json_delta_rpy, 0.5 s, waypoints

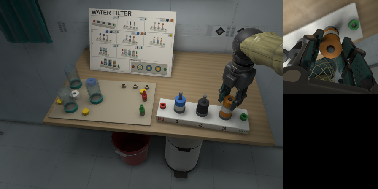R 762 -391 127, -1 0 -100, -53 -85 0, 39. Base. Camera 159 -322 722, 63 29 -72, 36 -93 -6

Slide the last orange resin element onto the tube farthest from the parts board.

{"arm": {"position": {"x": -0.5, "y": -0.7, "z": -8.3}, "grip": 0.32}, "base": {"forward": 0.2, "left": 0.0, "turn_left": 0.0}}
